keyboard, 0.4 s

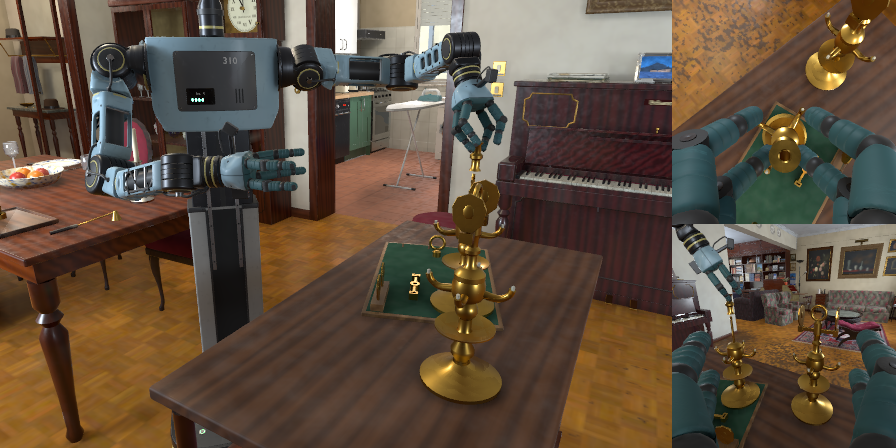R -78 191 885, 100 -6 -5, -5 0 -100, 112, tips 19 -66 131, 19 66 131, -19 66 131, -19 -66 131. L 310 165 1026, 16 86 -48, -95 0 -31, 32, tips 19 24 131, 19 -24 131, -19 -13 131, -19 15 131. Base. Camera 570, 0 32 95, 100 0 0

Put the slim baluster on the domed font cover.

L> a1 f19
